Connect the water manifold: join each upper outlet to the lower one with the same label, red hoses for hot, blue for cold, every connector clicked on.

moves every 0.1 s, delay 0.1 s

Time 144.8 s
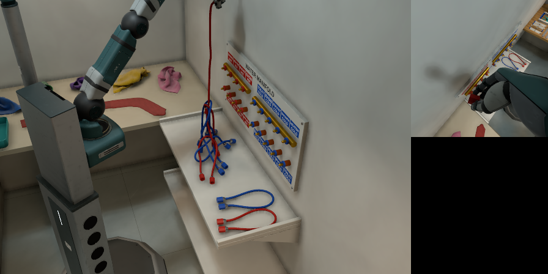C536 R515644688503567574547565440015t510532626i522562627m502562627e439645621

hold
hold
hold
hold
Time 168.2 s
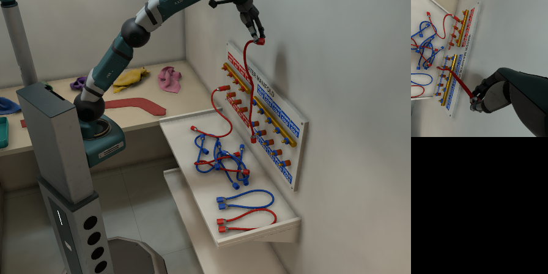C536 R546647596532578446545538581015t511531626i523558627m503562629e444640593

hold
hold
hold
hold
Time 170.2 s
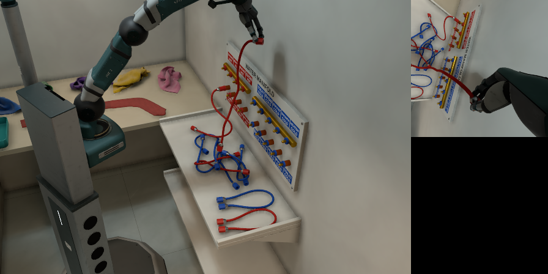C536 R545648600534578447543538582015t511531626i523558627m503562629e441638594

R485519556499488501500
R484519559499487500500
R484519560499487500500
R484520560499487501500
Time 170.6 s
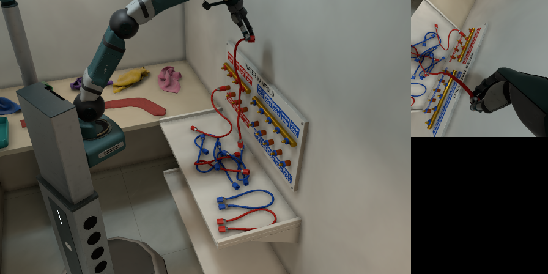C536 R540656622542577452528540588015t511531626i523558627m503562629e433634599

R484520561499487501500
R484520561500488500500
R483519561500488500500
R482519560499488501500
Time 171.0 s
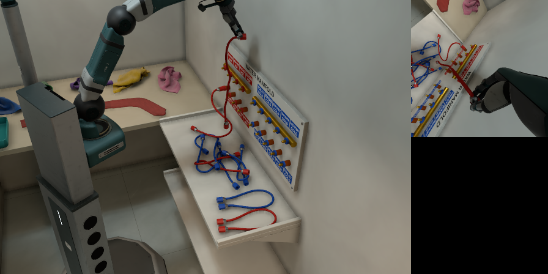C536 R533665649551577460509541591015t511531626i523558627m503562629e431635607

R483520560499488501500
R484520560499488500500
R483519560499488500500
R483519559499488500500
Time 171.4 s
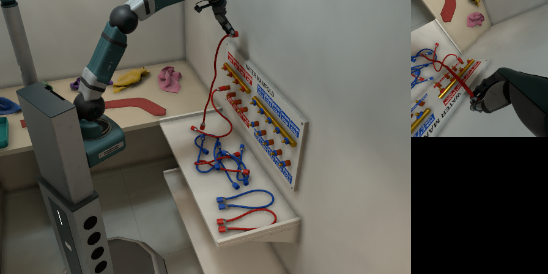C536 R528673671556577468494542590015t511531626i523558627m503562629e432637613

R484520560499489500500
R484520560500489500500
R483520559500490500500
R483520558499490500500
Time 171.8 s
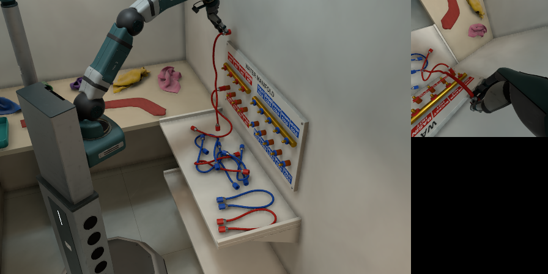C536 R521681696560576476480544588015t511531626i523558627m503562629e435645625

R483520558499490500500
R483523554499491500500
R481532536499492500500
R479540512500494499500
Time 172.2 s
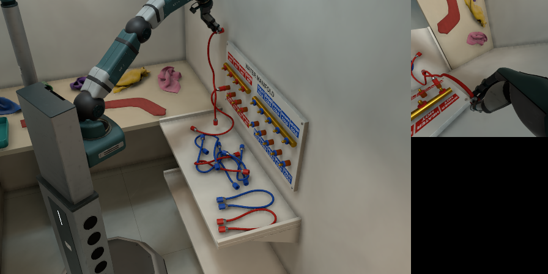C536 R514690720563576483467545583015t511531626i523558627m503562629e439660641

R478542484500497499500
R480542464500500500500
R485544458499502500500
R489546459499503501500
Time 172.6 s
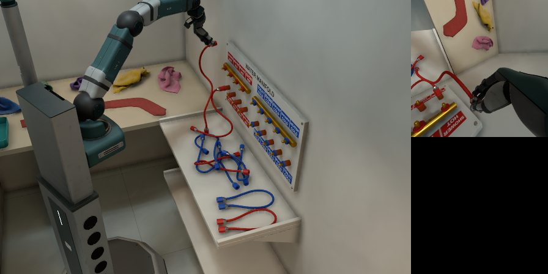C536 R507707717564575486464546581014t511531626i523558627m503562629e431647633

R493550462499503501500
R498553464498503501500
R502554468498502500500
R505555470499503500500
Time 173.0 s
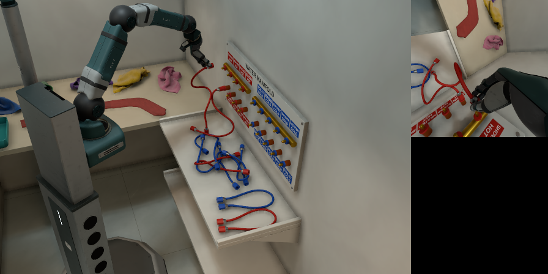C536 R504728700563575482467547582014t511531626i523558627m503562629e428641626

R507556471499503500500
R511554473498503501500
R518541483499503501500
R525526494500503500500
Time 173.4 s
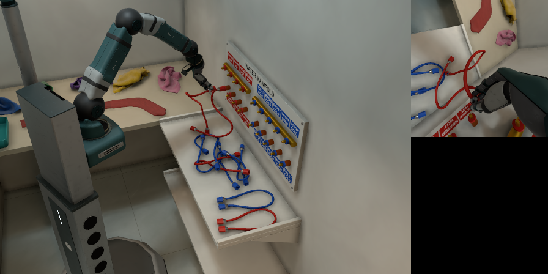C536 R507751688563575478470549582014t511531626i523558627m503562629e434645627

R525512502500503500500
R520503504
R511499503
hold
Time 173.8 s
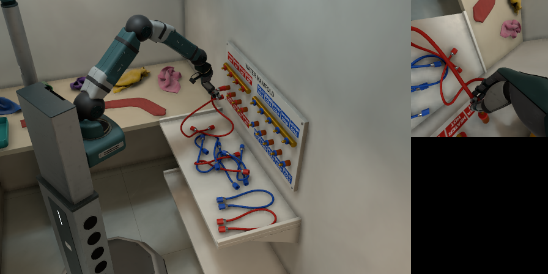C536 R516758687561575475474549583014t511531626i523558627m503562629e441652630

hold
hold
hold
hold
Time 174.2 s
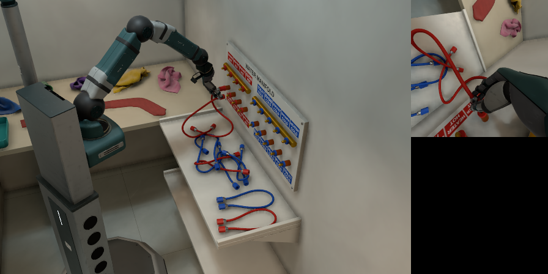C536 R517758687561575475474549583014t511531626i523558627m503562629e442652630

hold
hold
hold
hold
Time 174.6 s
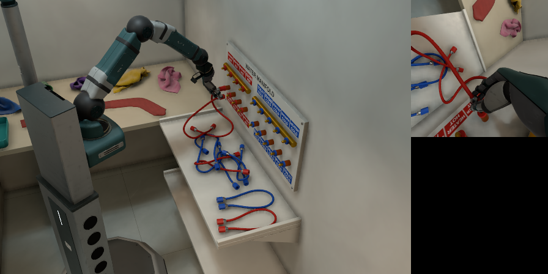C536 R517758687561575475474549583014t511531626i523558627m503562629e442652630

R501500500501501500500
R503499502503506501500
R506498504505511502500
R508498504504508502500
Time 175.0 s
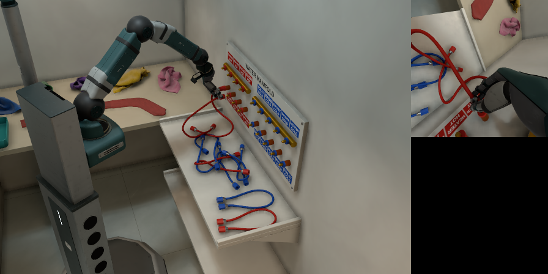C536 R518758688560576474476548585014t511531626i523558627m503562629e442653630

R509499504501503501500
R510500503499499500500
R510500502497496500500
R510499502494492501500
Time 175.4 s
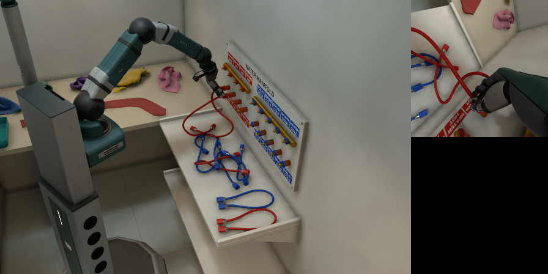C536 R521758689557577472481545587014t511531626i523558627m503562629e444655631

R513499502491489502500
R514500501491488502500
R514499501494490501500t503508497
R513499501497494500500t502512495
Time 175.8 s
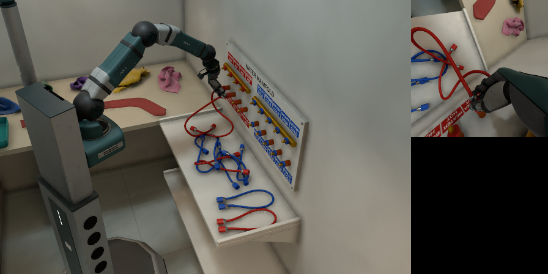C536 R523758690559576471468554578014t515531626i524560627m504561629e446659633

R513499501t500515492
R512498499t497520490
Rt493525489
Rt490528489
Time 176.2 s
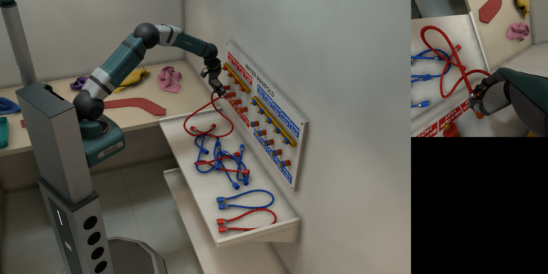C536 R524758690559575472464556574013t520532624i525562628m504559628e447661634

hold
R511499499
R510500500t502524491
Rt505523491
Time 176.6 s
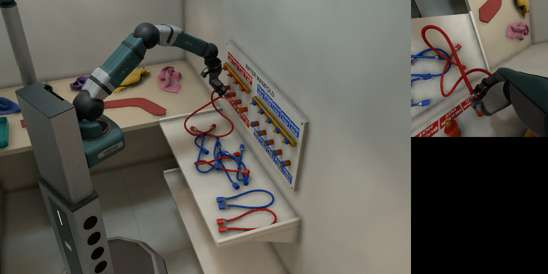C536 R524757690559575472464556575013t513535623i525563628m503563629e447661634

Rt506523491
hold
hold
hold
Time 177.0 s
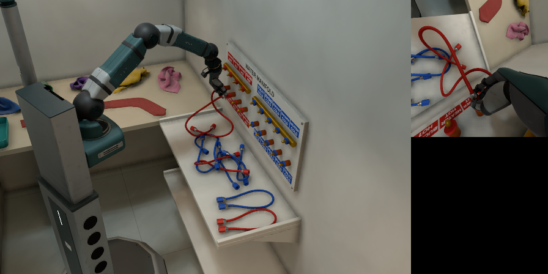C536 R525757690559575472464556574013t515535623i525563628m504563629e447661634

hold
hold
hold
hold
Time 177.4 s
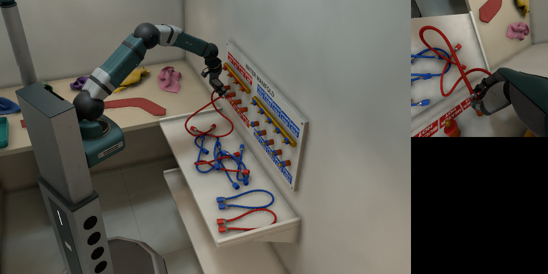C536 R525757690559575472464556574013t515535623i525563628m504563629e447661634

R509500501
R511500502
hold
hold
R504501500505506497500
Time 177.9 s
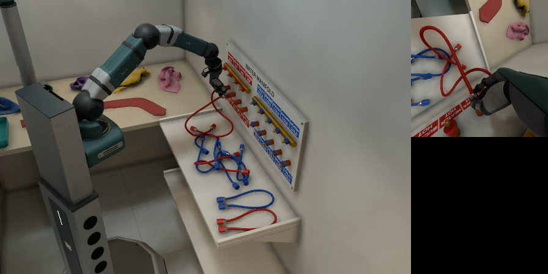C536 R525757690559575472464556574013t516535624i525563628m504563629e448661634

R498502499509511497500
R495502498509512497500
R494502498508509498500
R495501498505505499500
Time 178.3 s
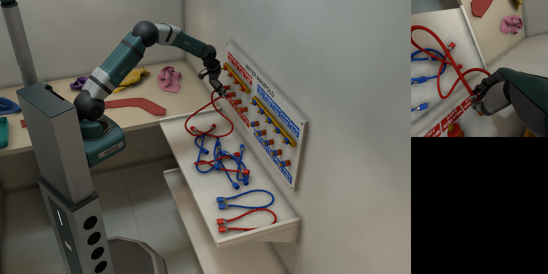C536 R524757690558576472474550582013t512535624i524561628m503563630e446658632

Rt510524491
R496501499t513523491
Rt515523491
Rt515523491
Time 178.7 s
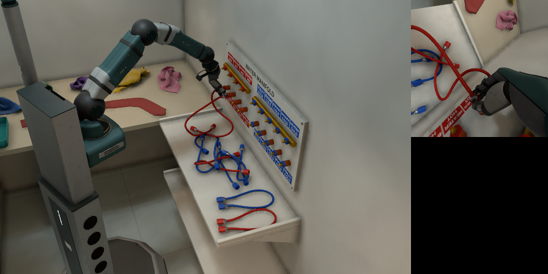C536 R523758690558576472479547585013t511534624i524561628m503563630e445656631

Rt515524491
hold
hold
hold
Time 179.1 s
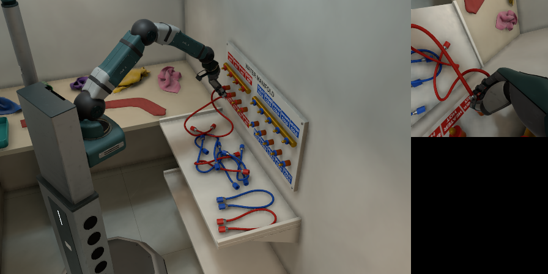C536 R523758690558576473478547585013t516533624i524561628m503561629e445656632

hold
hold
hold
hold
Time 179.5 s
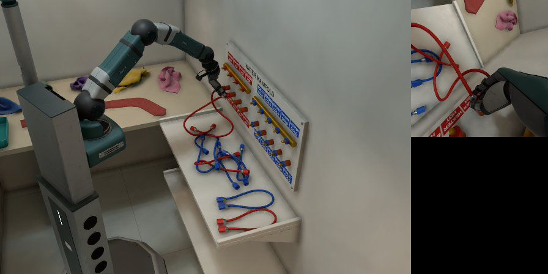C536 R523758690558576473478547585013t517533625i524561628m503561629e445656632

hold
R496501497500501501500t503513496i499492498m501492497
Rt499500500i500499500m500499500
Rt500498500i500502500m500502500
Rt502496500i500504500m500504500
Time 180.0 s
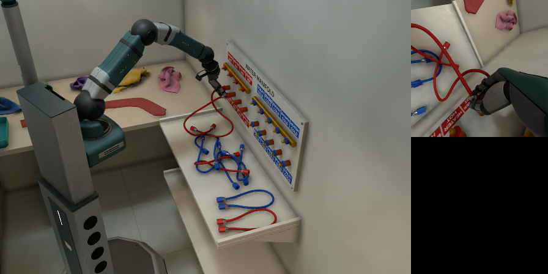C536 R523758690558577472479547586015t515532625i524562628m503562629e445656632

Rt502491499i500512498m501511497
R500500499t500487500i498513498m501513496
Rt499493500i498508498m501508497
Rt499499500i498501499m500505498
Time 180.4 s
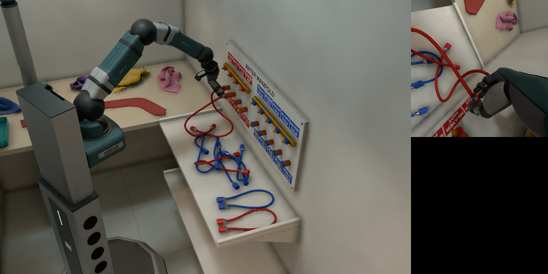C536 R522758689557577472479547586032t517523624i523571627m504569627e445656631

R501501501
hold
hold
Rt499500500i500499500m500505500
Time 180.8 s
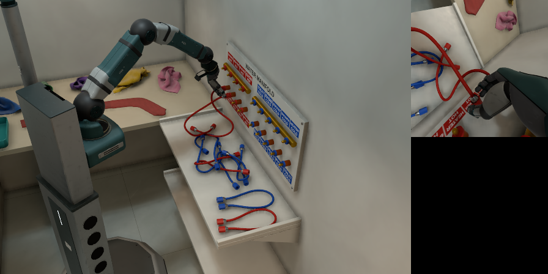C536 R522757689557577472479547586034t516522625i521572626m504569624e444656631

R495497501m500506501
R485489501
R470484496502504502500
R454482487506512505500m500500501
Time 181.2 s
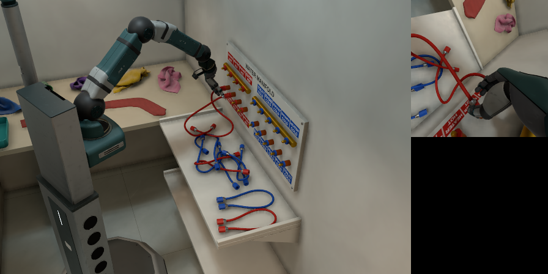C536 R518755690557577473479546586036t515522625i521571626m504575625e442653631

R447490483510521508500m500497500
R448504485512528510500
R458523498514530511500m500497500
R473541517514528511500
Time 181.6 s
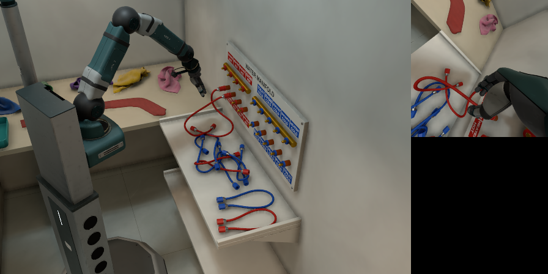C536 R494755684535589470508528595035t515522625i521571626m504572625e431642625

R491553530516526508500
R508557531519526505500
R523555523523526501500
R536549513527525497500
